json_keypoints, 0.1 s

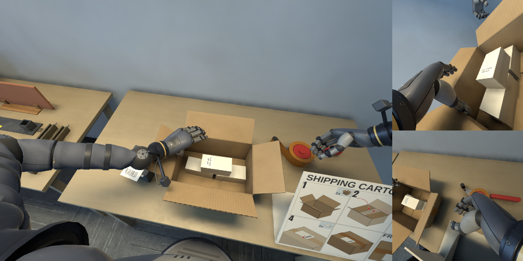R 498 -319 223, -47 60 -65, 86 14 -49, 26, tips 15 26 125, 21 67 125, 4 67 125, -12 68 122, -27 70 109. L 492 104 141, 52 -27 -81, -51 66 -55, 96, tips 15 13 123, 21 -106 124, 4 -106 125, -13 -107 122, -27 -101 104. Base. Head 12 53. Camera 123 15 733, 59 12 -80, 20 -98 0
{"right": {"points": [553.7, -391.6, 300.5, 478.0, -322.3, 234.1, 517.5, -316.0, 211.5], "thumb": [15.2, 26.4, 124.6], "index": [20.8, 67.3, 125.1], "middle": [4.3, 67.4, 125.3], "ring": [-12.2, 68.2, 121.6], "little": [-27.4, 70.4, 109.3]}, "left": {"points": [430.4, 136.4, 238.2, 462.7, 142.0, 109.0, 522.0, 65.2, 172.6], "thumb": [14.5, 13.3, 122.6], "index": [21.1, -106.0, 123.9], "middle": [3.9, -106.4, 125.5], "ring": [-12.9, -106.9, 121.7], "little": [-27.2, -101.5, 103.7]}, "base": [0.0, 0.0, 0.000], "head": [0.203, 0.919]}

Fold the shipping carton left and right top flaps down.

{"right": {"points": [553.7, -391.6, 300.6, 478.1, -322.2, 234.3, 517.7, -315.9, 211.7], "thumb": [15.3, 26.4, 124.7], "index": [21.5, 67.6, 125.6], "middle": [4.3, 67.9, 125.3], "ring": [-12.3, 68.1, 121.6], "little": [-27.4, 70.2, 109.3]}, "left": {"points": [430.5, 136.7, 238.4, 462.7, 142.3, 109.2, 521.9, 65.4, 172.7], "thumb": [13.5, 13.9, 122.4], "index": [21.1, -105.4, 124.3], "middle": [4.0, -106.4, 125.5], "ring": [-12.8, -106.8, 121.7], "little": [-27.8, -104.4, 101.9]}}
